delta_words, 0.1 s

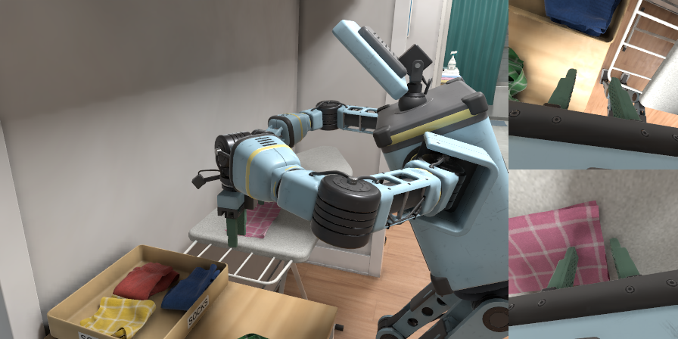R 27 566 1332, 0 100 -5, 24 5 97, 47. L -42 452 846, 0 100 1, 31 -1 95, 47. Base. Camera 1466, 0 33 95, 100 1 0

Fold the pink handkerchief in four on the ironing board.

R down 2 L right 0 B500500500
